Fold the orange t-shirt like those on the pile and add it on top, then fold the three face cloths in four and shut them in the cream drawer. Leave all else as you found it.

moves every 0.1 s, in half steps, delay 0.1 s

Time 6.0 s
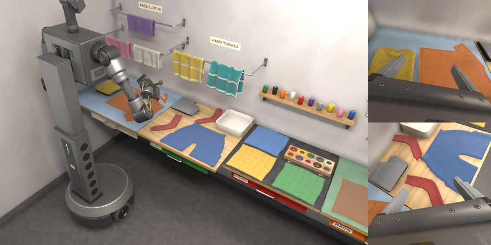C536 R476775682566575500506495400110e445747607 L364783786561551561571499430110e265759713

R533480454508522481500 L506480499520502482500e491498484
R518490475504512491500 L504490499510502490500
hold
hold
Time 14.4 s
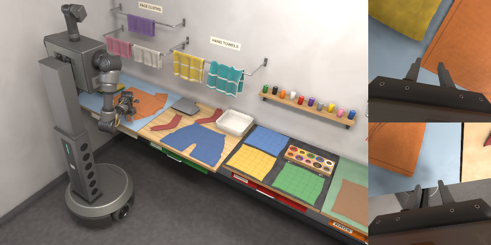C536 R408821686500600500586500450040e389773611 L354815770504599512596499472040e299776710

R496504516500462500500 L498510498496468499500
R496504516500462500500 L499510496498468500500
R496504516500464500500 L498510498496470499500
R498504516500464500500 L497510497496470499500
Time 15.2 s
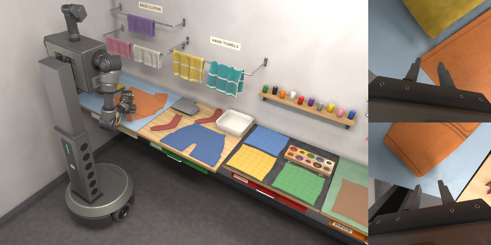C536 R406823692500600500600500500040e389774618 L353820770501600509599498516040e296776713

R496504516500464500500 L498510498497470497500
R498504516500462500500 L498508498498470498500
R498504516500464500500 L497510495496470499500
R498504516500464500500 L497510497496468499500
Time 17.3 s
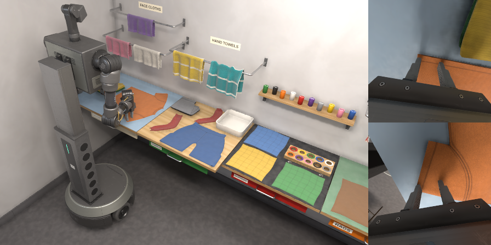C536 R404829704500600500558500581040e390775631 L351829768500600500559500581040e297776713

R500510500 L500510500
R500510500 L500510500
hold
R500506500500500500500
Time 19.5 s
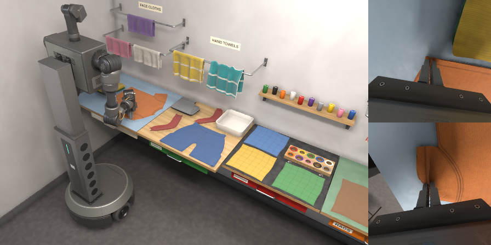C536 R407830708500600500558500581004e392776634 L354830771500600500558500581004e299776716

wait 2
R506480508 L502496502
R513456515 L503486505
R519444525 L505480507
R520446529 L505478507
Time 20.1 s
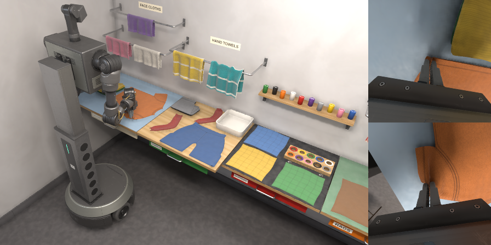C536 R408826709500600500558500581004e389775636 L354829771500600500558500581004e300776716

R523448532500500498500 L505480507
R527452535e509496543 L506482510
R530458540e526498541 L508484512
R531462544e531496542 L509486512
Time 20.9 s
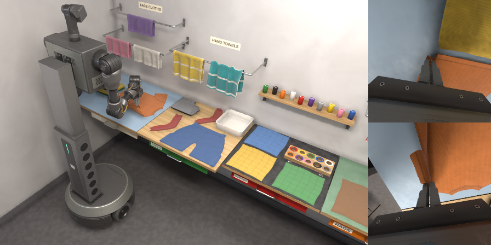C536 R419809724500600500558500581004e394774654 L357823775500600500558500581004e303775720

R538496552e542486542 L509498512
R534500547e539486537 L508500512
R524502530 L504500509
hold
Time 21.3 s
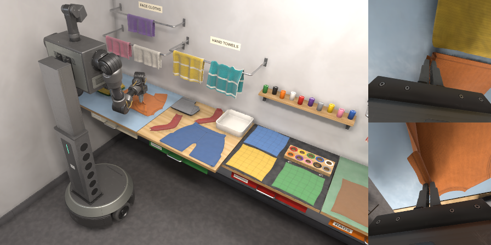C536 R426808735500600500558500581004e402771664 L359822778500600500558500581004e305774722

R500500500
hold
hold
hold
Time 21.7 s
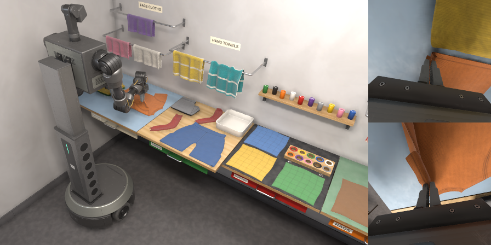C536 R427808736500600500558500581004e403770665 L359822778500600500558500581004e305774722

hold
hold
hold
R514506520 L503500503
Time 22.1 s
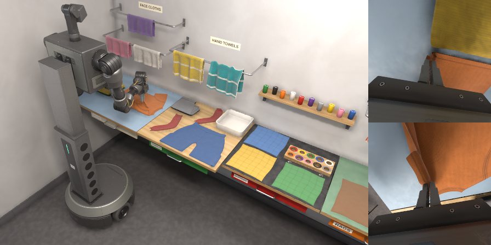C536 R427808736500600500558500581004e403770665 L359822778500600500558500581004e305774722

R528514537 L506502510
R536522547 L509506512
R533528544 L509508512
R530534542 L508510510
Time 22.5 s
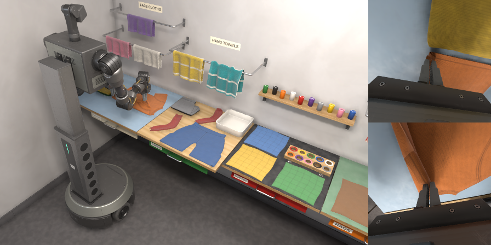C536 R432811744500600500558500581004e407768670 L360823780500600500558500581004e306774723

R527536537 L506510510
R525540532 L505512507
R522544530 L505512507
R519550527 L505514507
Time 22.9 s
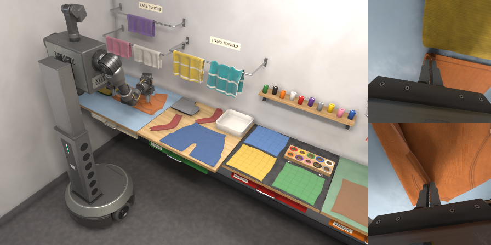C536 R437819751500600500558500581004e413764677 L361825782500600500558500581004e308773725

R514546522 L505514505
R509530512
hold
hold
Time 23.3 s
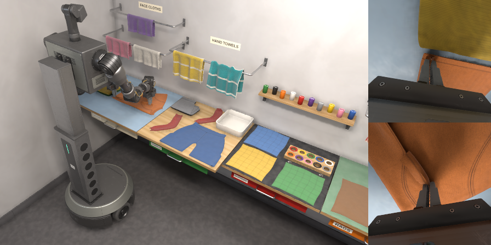C536 R440827755500600500558500581004e418761681 L362827783500600500558500581004e309773726

hold
hold
hold
hold
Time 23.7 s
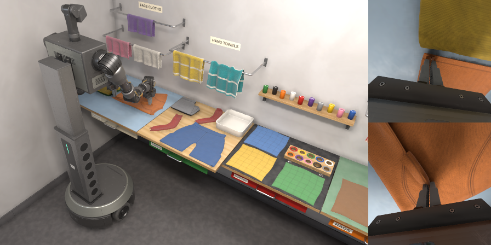C536 R440827755500600500558500581004e418761681 L362827783500600500558500581004e309773726

hold
R500500500500500500509 L500500500500500500509
R503498505 L503500505
R505498507500500500518 L505498507500500500515
R506498510 L506498510
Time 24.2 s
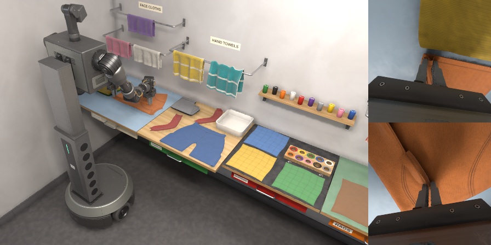C536 R440827755500600500558500581014e418761682 L362827783500600500558500581013e309773726

R506498508500500500509 L506498508500500500509
R508496510 L508496508
R506496510500500500509 L508496508500500500509
R506496510 L506496510
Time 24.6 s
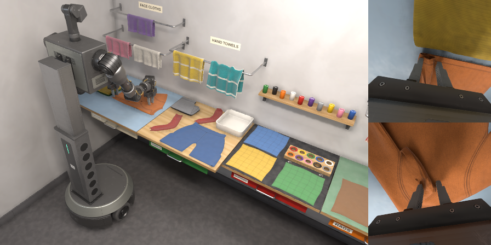C536 R441826757500600500558500581031e419759684 L363827785500600500558500581031e310772728

R506498510 L506498510
R511496515 L511498515
R514498520 L516498520
R517498522 L517498522
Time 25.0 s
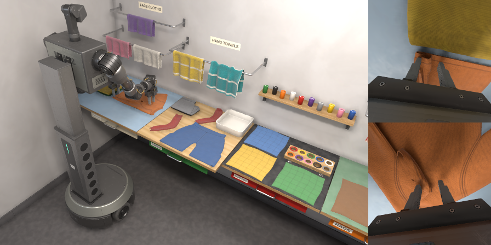C536 R443826759500600500558500581040e420757686 L365826787500600500558500581040e312772730

R517498524 L517498522
R517498524 L517498524
R517496522502500500500 L517494522
R516484520507500495500 L514484520
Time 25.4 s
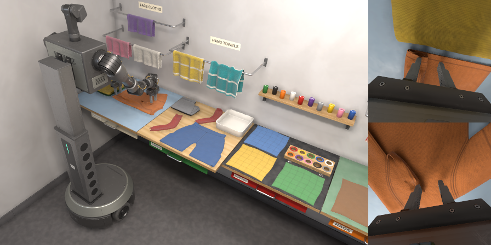C536 R446826764500600500558500581040e423752692 L368826792500600500558500581040e316770734

R514470518512500491500 L513472515
R513464517515500487500 L511462515
R513464517515500489500 L509462512
R508476510510500494500 L506476510
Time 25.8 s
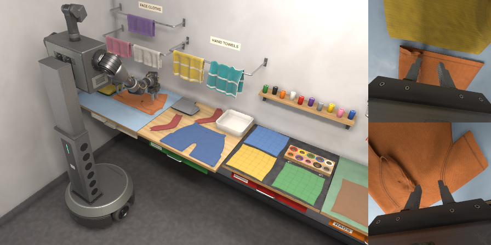C536 R449821768505600507558491581040e424752691 L371821796500600500558500581040e319768738

R505490505505500497500
hold
hold
hold
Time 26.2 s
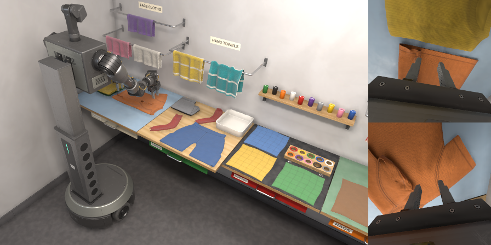C536 R450818770508599512557486581040e424754689 L372818797500600500558500581040e320767739

hold
hold
L498500498
hold
hold
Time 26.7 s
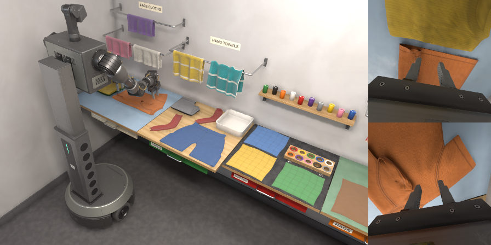C536 R450818769508599512557486581040e424754689 L372818797500600500558500581040e320767739

hold
R474504480495500503472 L493502486500500500472
R445506461492500506500 L486506472
R428508449490500508500 L480508461
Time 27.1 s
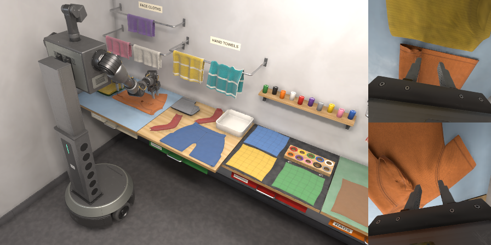C536 R449818768508599511558487581040e423755689 L371818796500600500558500581040e319768738

R428506449490500508500 L478506460
R428508449488500508500 L478506460
R435510452488500508500 L481510465
R455520465 L484520472
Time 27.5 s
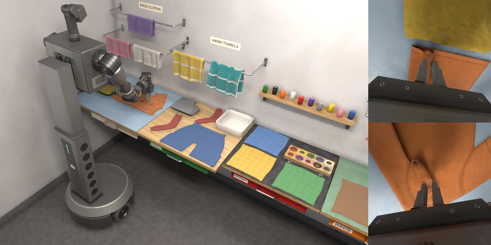C536 R435819758502600504558496581012e415762681 L367819788500600500558500581012e314771732

R476530478497500503500 L488530481
R489538485 L491536486
R496536491 L494534490
R508524508 L503522503
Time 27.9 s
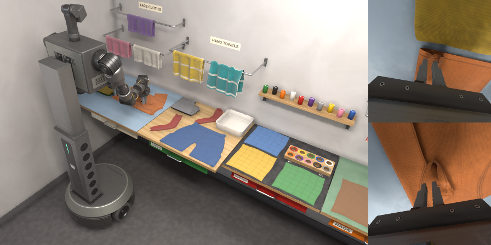C536 R428825752500600500558500581012e411765677 L365825783500600500558500581012e311772728

R524510528 L514510518
R534502541 L520504527
R536502541 L522504530
R533500536 L520502527
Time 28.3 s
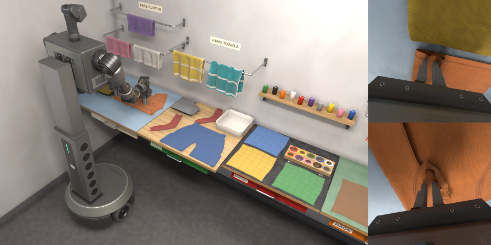C536 R432828756500600500558500581012e414761682 L367828786500600500558500581012e313772730

R528498531 L519500525
R526498530 L517500524
R526500530 L517502524
R526500530 L517502524
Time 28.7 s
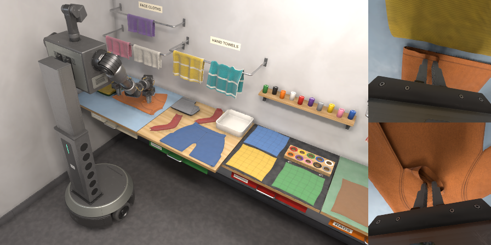C536 R438828763500600500558500581012e419754691 L370828791500600500558500581012e317769735

R528500529 L519500525
R528500531 L519500525
R526498529500500498520 L519498525500500500520
R526484522505500495500 L517486524
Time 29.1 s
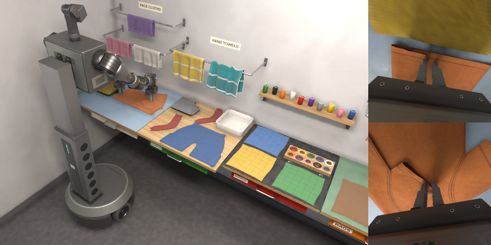C536 R443829769500600500558500581012e424744700 L374829796500600500558500581012e322766739

R524472514510500494500 L515470526
R523466505512500492500 L515460526
R521462505512500491500 L513460523
R514478503 L509476516
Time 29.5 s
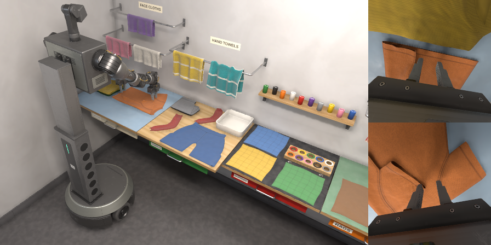C536 R448824773503600506558493581032e426744700 L377824802500600500558500581032e325763744

hold
hold
hold
hold
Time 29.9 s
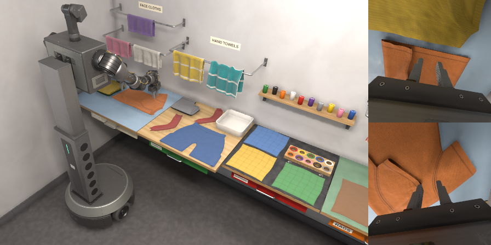C536 R450821774506599509558489581032e426746697 L378821804500600500558500581032e327762746

R500498500 L500498498
R500498500e498510498 Le498508500
Re499522494 L500498500e498518500
Re498536491 Le498528500
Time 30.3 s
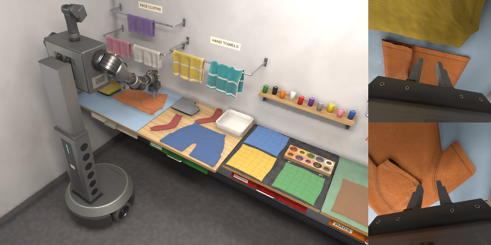C536 R450821774506599509558489581032e426747697 L378821804500600500558500581032e327762746

Re497540493 Le500532500
R500498500e497544493 Le500536502
Re497546495 Le500540502
Re497546497 Le501540504
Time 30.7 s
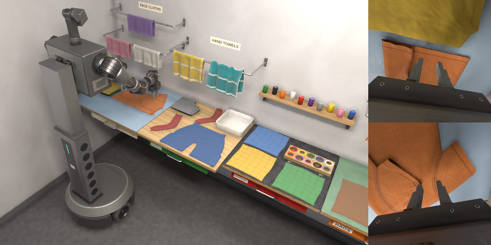C536 R450821774506599509558489581032e426754696 L378821804500600500558500581032e326769746

Re494544499 Le501538504
R500500500e496540499 L500500500e501534504
Re498532502 Le501530504
Re498524502 L500500500e501522504
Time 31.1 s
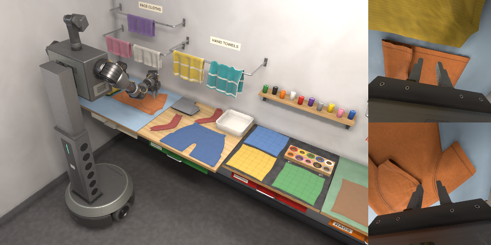C536 R450821774506599509558489581032e425764695 L378821804500600500558500581032e327777747

R500502500 L500502500e502516502
hold
hold
hold
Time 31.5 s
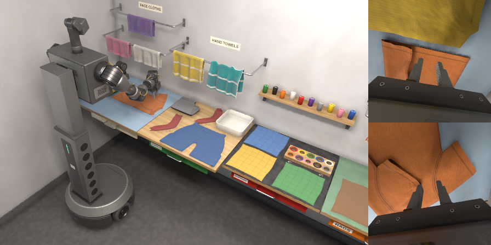C536 R450821774506599509558489581032e424767695 L378821804500600500558500581032e327780747

B503500500
B513500500
B529500500
L503504505 B544500500
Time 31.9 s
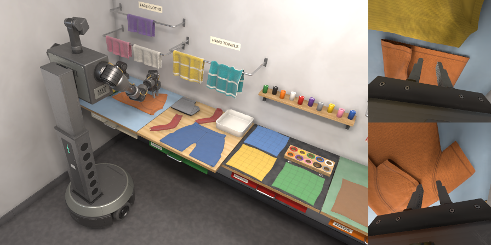C536 R451820775506599509558489581032e425767697 L379820805500600500558500581032e328780749

R506508508 B552500500
B551500500
B542500500
B527500500
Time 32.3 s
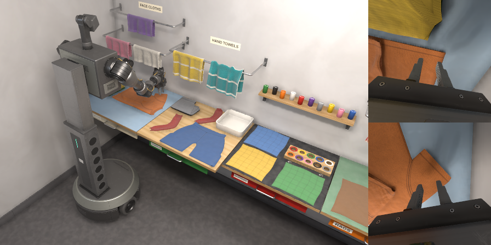C536 R463822792506599508558490581032e437767713 L391822822500600499558500581032e339780765

hold
hold
hold
hold
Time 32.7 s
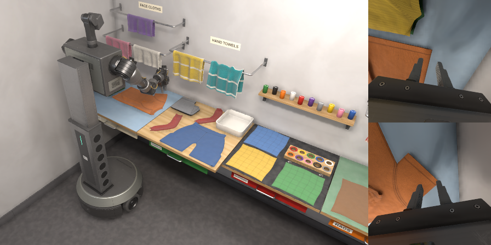C536 R466821797506599509558490581032e441767718 L395821827500600500558500581032e343780770

hold
hold
hold
hold
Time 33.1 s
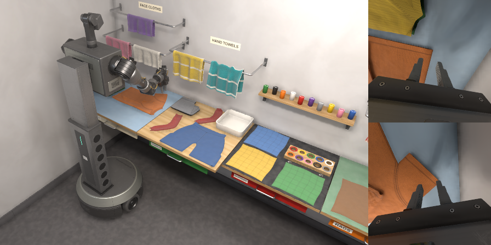C536 R466821797506599509558490581032e441767718 L395821827500600500558500581032e343780770

hold
hold
R511528498490500506500 L484528490
R516552493483500513500 L472552479
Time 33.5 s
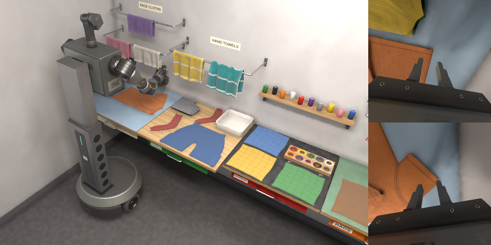C536 R466821797506599509558489581032e441767718 L395821827500600500558500581032e343780770

R512548494485500511500 L474550480
R503526497 L491526494
R500514500 L498514500
R500514498 L500512500
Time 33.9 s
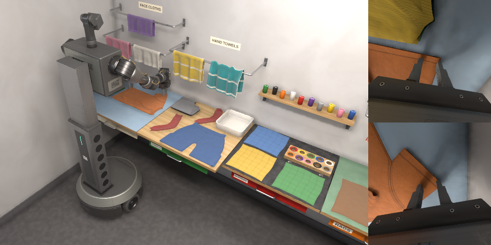C536 R468829796500600500558500581032e444760724 L391829824500600500558500581032e339783766

L500508498
hold
hold
R498506498 L498506498
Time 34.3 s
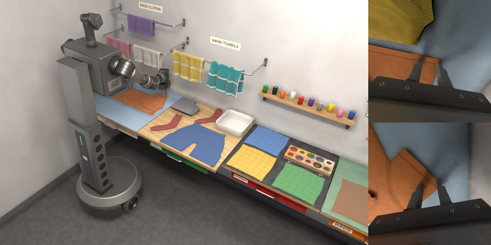C536 R468830796500600500558500581032e445759724 L391830824500600500558500581032e339783766

R497506495500500500494 L497506495500500500495
R495506493 L495506493
R495506493500500500490 L495506493500500500490
R495506493 L495506495
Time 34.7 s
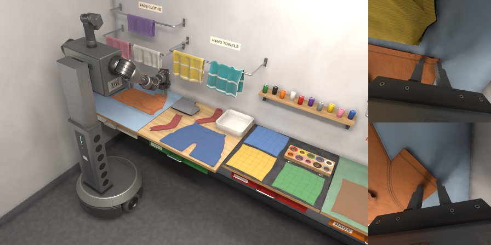C536 R468830795500600501558499581025e444761723 L390830823500600500558500581022e339784766

R495506493498500502493 L497506495500500500494
R495506493 L495506493
R495506493500500500495 L495506493500500502495
R495506493 L495506493
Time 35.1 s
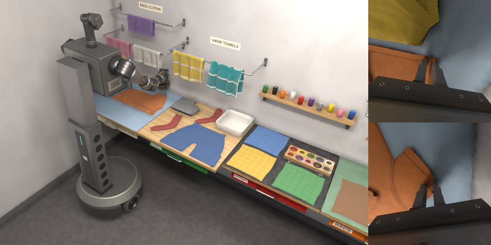C536 R467830794500600500558500581011e444762722 L389830822500600500558500581011e338784765

R495506493 L495506495
L497506495
hold
hold
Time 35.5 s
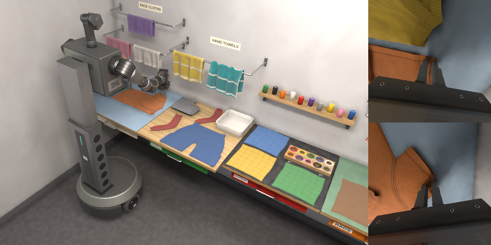C536 R467830794500600501558499581011e443764721 L389830821500600500558500581011e337785764

R498506498498500502495 L500506498498500500495
R498506498498500502495 L500506498498500500495
hold
L500506500500500500500
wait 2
L500506500500500500490
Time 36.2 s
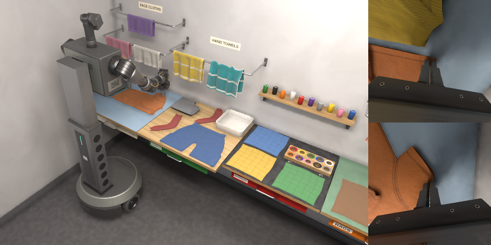C536 R466830793500600500558500581004e443763721 L389830821500600500558500581005e337785764

hold
R500506498
hold
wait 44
R497484495510502492500 L498496498
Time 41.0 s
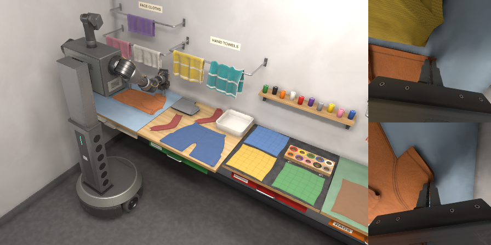C536 R467830793500600500558500581004e443764721 L389830821500600500558500581004e337785764

R494462488522502483500 L497488495
R488450481528500478500 L497482495
R485446476528500478500 L495480493
R481450475527500480500 L495482493
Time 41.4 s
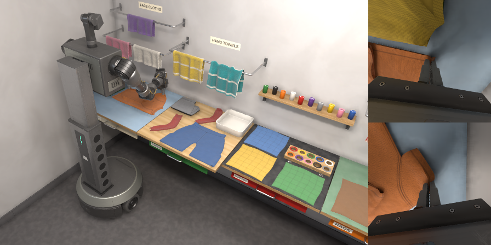C536 R465823791511598514558482580004e439774711 L388828820500600500558500581004e337785763

R478454470527500480500 L494486492
R475458468527500480500 L494488492
R472462463525500481500 L494488490
R468468460520498486500 L492488488
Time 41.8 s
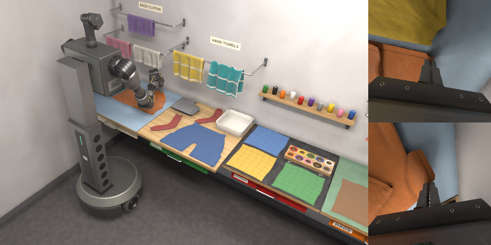C536 R461814785524591533554459574004e438783695 L387825819500600500558500581004e336786763

R465476455514498491500 L492490490
R464484453507500495500 L492494490
R464490453 L492496490
R464496453498500502500 L492498490
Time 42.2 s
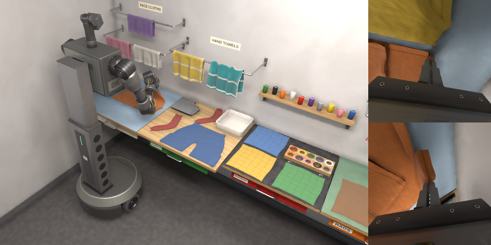C536 R454809776529587541551450570004e442787682 L386823816500600500558500581004e334786761

R462502450493500505500 L492500490
R461510448488500509500 L490502490
R462514450485500511500 L492502490
R462522450482500514500 L492504490
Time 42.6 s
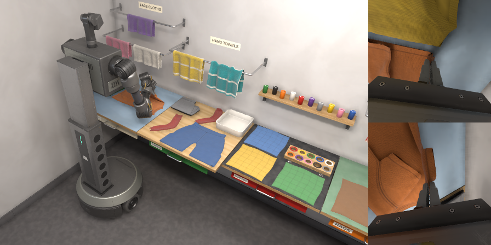C536 R447810766525590536553456573004e437790675 L384823814500600500558500581004e333787760

R464526453478500516500 L492506490
R466532453476500517500 L494508490
R467536458476500517500 L494510492
R470540460476500517500 L495510495
